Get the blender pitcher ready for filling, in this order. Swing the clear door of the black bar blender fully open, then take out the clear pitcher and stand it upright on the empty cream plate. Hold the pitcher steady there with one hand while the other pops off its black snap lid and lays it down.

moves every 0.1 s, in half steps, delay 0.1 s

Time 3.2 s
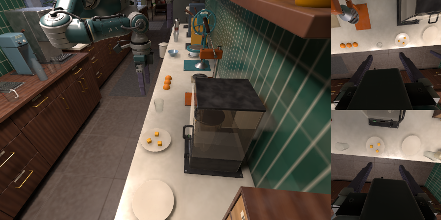C539 R477587397500600500487500401080e424528382 L506545473500600500487500401080e490504523

hold
R500502500 L500502500
R500508500e500508500 L500508500e500508500
R500518500e500518500 L500518500e500518500
R500528500e500528500 L500528500e500528500
R500536500e500536500 L500536500e500536500
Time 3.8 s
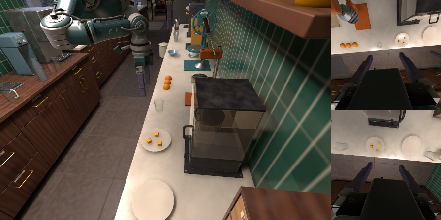C539 R478589397500600500487500401080e424529382 L506547473500600500487500401080e490506523

R500544500e500542500 L500544500e500544500
R500552500e500548500 L500552500e500550502
R500558500e500552502 L500558500e502554502
R500550500e500548500 L500550500e500548502
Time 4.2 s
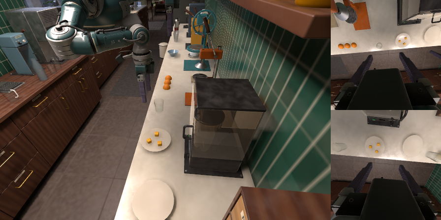C539 R478597397500600500487500401080e424537382 L506556473500600500487500401080e490514523

R500546500e500546500 L500546500e500546500
R500544500e500546500 L500544500e500546500
R500546500e500546500 L500546500e500546500
R500548500e500546500 L500548500e500546500
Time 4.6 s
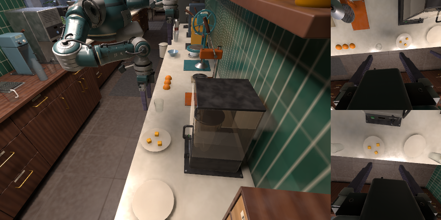C539 R477607397500600500487500401080e424547382 L506565473500600500487500401080e490524523

R500546500e500546500 L500546500e500546500
R500546500e500546500 L500546500e500546500
R500544500e500546500 L500544500e500546500
R500546500e500546500 L500546500e500546500
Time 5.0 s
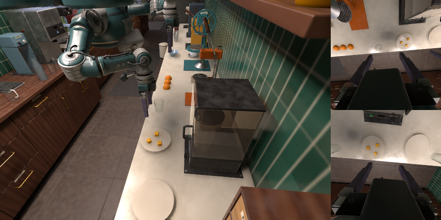C539 R478616397500600500487500401080e424556382 L506575473500600500487500401080e490533523

R500544500e500546500 L500544500e500546500
R500546500e500546500 L500544500e500546500
R500544500e500544500 L500544500e500544500
R500542500e500542500 L500542500e500542500
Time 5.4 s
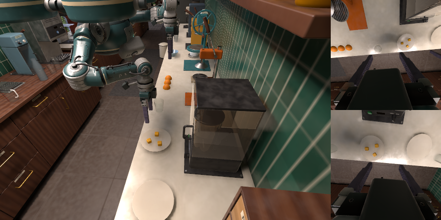C539 R478625397500600500487500401080e424565382 L506583473500600500487500401080e490542523

R500540500e500542500 L500542500e500542500
R500544500e500544500 L500544500e500544500
R500544500e500544500 L500544500e500544500
R500546500e500544500 L500546500e500544500
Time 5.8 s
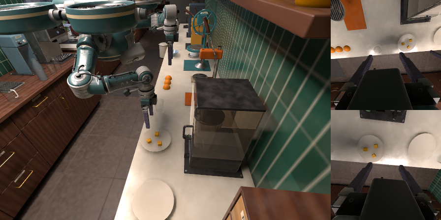C539 R478634397500600500487500401080e424573382 L506592473500600500487500401080e490550523

R500542500e500542500 L500542500e500542500
R500544500e500542500 L500542500e500542500
R500542500e500542500 L500542500e500542500
R500542500e500542500 L500542500e500542500
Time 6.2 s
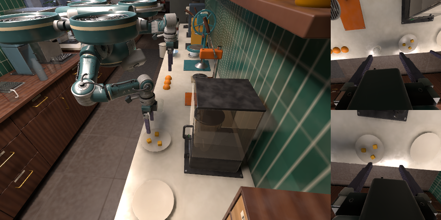C539 R478642397500600500487500401080e424581382 L506600473500600500487500401080e490559523

R500538500e500542500 L500540500e500542500
R500542500e500542500 L500542500e500542500
R500544500e500542500 L500544500e500542500
R500542500e500540500 L500542500e500540500
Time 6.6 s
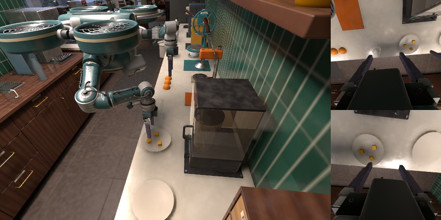C539 R478650397500600500487500401080e424590382 L506609473500600500487500401080e490567523

R500538498e500540500 L500538500e500540500
R500534500e500538498 L500534500e500538500
R500528500e500536498 L500528500e498534498
R500518500e500526498 L500518500
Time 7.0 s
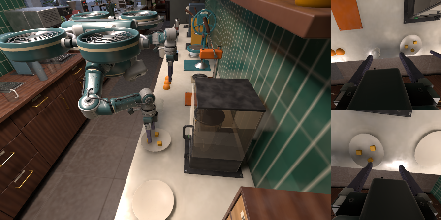C539 R478658397500600500487500401080e424598382 L506616473500600500487500401080e490575523

R500508500 L500508500
hold
hold
hold
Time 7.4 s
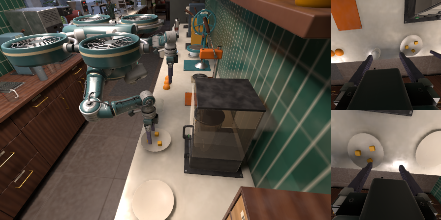C539 R477660397500600500487500401080e424601382 L506618473500600500487500401080e490578523

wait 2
R508502497500502496500
R529504491499506488500
R559504478498514478500e505528511
R586504462497522466500e506544517
